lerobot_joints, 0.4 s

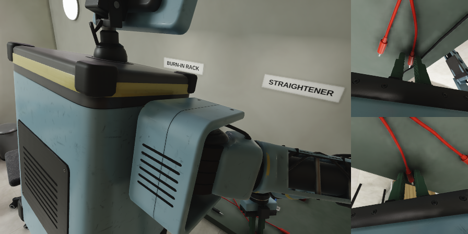R joints 90 53 -121 105 -104 73 13, 329 -352 17, -22 -22 -95, 71 -71 0, 20. L joints 84 2 -114 84 -99 84 15, 346 30 18, -10 33 -94, -95 -31 0, 20. Torso joints 509. Base. Camera -232 -384 641, 73 55 -40, 63 -78 7
{"right_j1.pos": 90.0, "right_j2.pos": 53.1, "right_j3.pos": -121.2, "right_j4.pos": 105.1, "right_j5.pos": -103.8, "right_j6.pos": 72.6, "right_j7.pos": 12.7, "right_grip.pos": 18, "left_j1.pos": 83.9, "left_j2.pos": 2.2, "left_j3.pos": -113.6, "left_j4.pos": 83.8, "left_j5.pos": -99.0, "left_j6.pos": 84.3, "left_j7.pos": 14.8, "left_grip.pos": 18, "t1.pos": 509.3, "forward.pos": 0.0, "left.pos": 0.0, "turn_left.pos": 0.0}

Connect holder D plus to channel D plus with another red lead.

{"right_j1.pos": 89.6, "right_j2.pos": 52.9, "right_j3.pos": -121.3, "right_j4.pos": 104.6, "right_j5.pos": -104.0, "right_j6.pos": 72.2, "right_j7.pos": 12.6, "right_grip.pos": 18, "left_j1.pos": 83.5, "left_j2.pos": 1.9, "left_j3.pos": -113.9, "left_j4.pos": 83.2, "left_j5.pos": -99.3, "left_j6.pos": 84.0, "left_j7.pos": 14.6, "left_grip.pos": 18, "t1.pos": 509.3, "forward.pos": 0.1, "left.pos": 0.2, "turn_left.pos": 0.0}
